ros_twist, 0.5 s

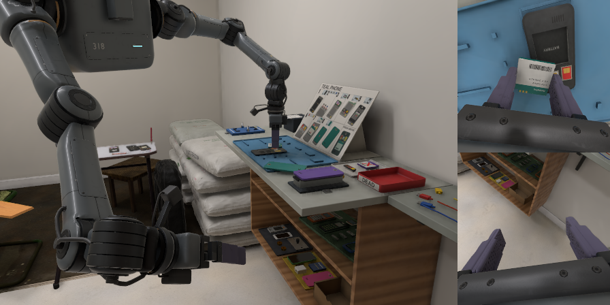R 592 -241 59, 14 84 -52, 92 8 37, 94. L 309 544 54, 0 0 -100, -46 89 1, 51. Base. Camera 918 -653 412, -55 78 -28, 82 57 -3

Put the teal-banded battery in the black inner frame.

right_twist: {linear: {x: 0.000, y: 0.000, z: 0.000}, angular: {x: 0.00, y: 0.00, z: 0.00}}
right_gripper: {position: 0.094}
left_twist: {linear: {x: -0.084, y: 0.002, z: -0.036}, angular: {x: 0.00, y: -0.01, z: 0.70}}
left_gripper: {position: 0.047}
cmd_vel: {linear: {x: 0.000, y: 0.000}, angular: {z: 0.000}}
